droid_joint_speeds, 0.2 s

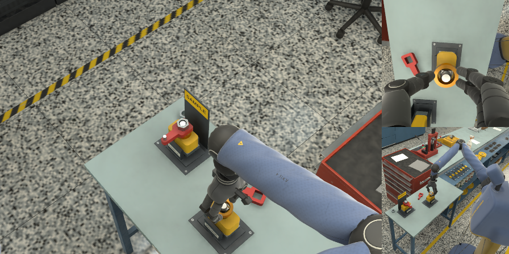R joints 117 44 -124 120 -68 8 6, 663 -262 158, 1 0 -100, -91 42 -1, 47, tips 0 -35 176, 15 34 178, -15 35 178. Torso joints 744. Camera 50 -434 1496, 51 23 -83, 40 -91 0

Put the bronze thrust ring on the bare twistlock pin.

[-0.06, -0.03, -0.05, -0.01, 0.07, -0.07, 0.00, 0.79, 0.000, 0.000, 0.000, 0.000, 0.000, 0.000, 0.000, 0.000, 0.000, 0.004]
